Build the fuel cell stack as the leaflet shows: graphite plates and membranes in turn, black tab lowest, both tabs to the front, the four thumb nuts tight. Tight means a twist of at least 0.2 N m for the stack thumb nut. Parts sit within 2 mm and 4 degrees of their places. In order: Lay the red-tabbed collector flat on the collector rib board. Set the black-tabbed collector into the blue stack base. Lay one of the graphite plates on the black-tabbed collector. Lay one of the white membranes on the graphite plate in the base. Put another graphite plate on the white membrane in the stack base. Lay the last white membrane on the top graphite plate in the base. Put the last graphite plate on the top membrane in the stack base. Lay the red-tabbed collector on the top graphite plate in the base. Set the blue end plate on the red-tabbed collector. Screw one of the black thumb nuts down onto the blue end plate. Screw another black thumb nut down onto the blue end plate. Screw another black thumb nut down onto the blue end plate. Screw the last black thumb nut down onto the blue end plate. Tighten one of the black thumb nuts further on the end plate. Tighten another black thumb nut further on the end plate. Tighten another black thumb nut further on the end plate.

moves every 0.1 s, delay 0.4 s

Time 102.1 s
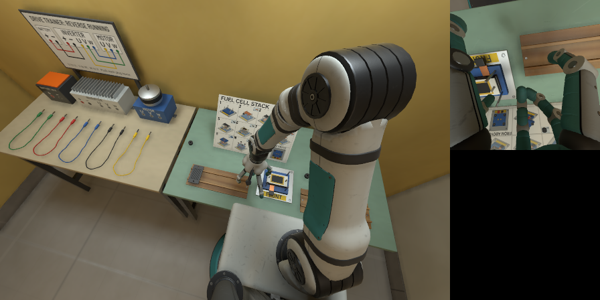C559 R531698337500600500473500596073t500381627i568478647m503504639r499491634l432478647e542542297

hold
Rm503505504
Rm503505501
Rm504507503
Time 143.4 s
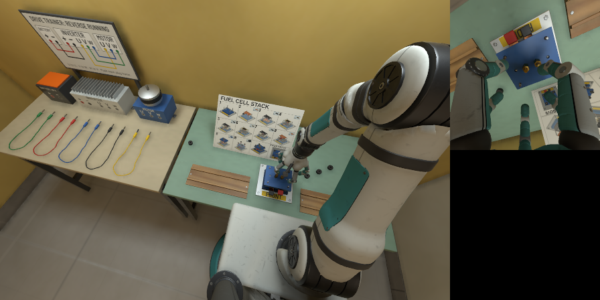C559 R574693339500600500503500600082t500444647i544486647m526536647r473537647l452484647e563539293

R513498501500492499500t500511500i496502500m497496500r503496500l506502500
R513499501501492499500t500511500l506502500
R513500500501492500500t500503499i494502498m497495498r503495498l506502498
R514499500500492500500t500509496i485505493m491488493r509488493l517505493
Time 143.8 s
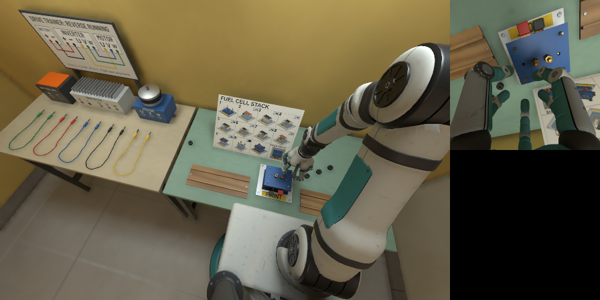C559 R579693340499600500491500600056t500457647i530490647m519527647r481526647l465489647e566540294

R514499501500492500500t500503500i500499500m500501500r499501500l501500500
R513499501500492500500t500504499i497501499m498497499r502498499l504501499
R513500500500492500500t500508497i492503496m495493496r505493496l509503496
R514499500500492500500t500500501i505499502m503504502r497504502l495499502
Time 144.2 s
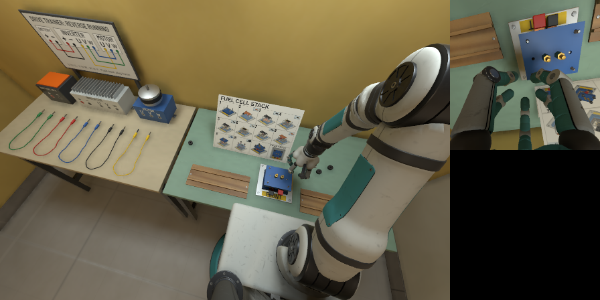C559 R585693340500600500478500598042t500467646i526492646m516522646r484522646l473491646e568541294

R514499501500492500500t500497502
R514499501500492500500
R513500500500492500500
R513499500500493499500i502499500
